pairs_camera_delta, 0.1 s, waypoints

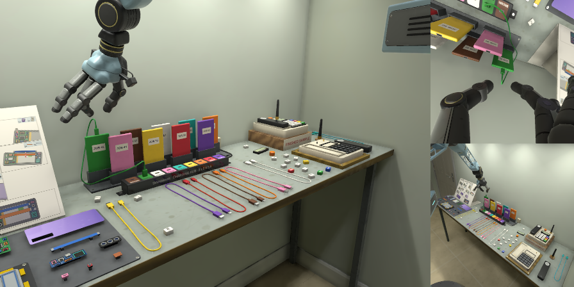R -338 -104 915, -36 77 52, -55 27 -79, 36, tips 0 -31 176, 30 126 155, 0 29 178, -30 111 166. Base. Camera 1231, 0 -96 -29

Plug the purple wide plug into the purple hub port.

position x=+38 y=-8 z=-24 rotation rx=-0.2 ry=+0.1 rz=+0.2 grip=+17 thumb thumb_x=+0 thumb_y=-7 thumb_z=-16 index index_x=+0 index_y=-2 index_z=+2 middle middle_x=+0 middle_y=+7 middle_z=-16 ring ring_x=+0 ring_y=+14 ring_z=-9 | base forward=+0 left=+0 turn_left=+0.0
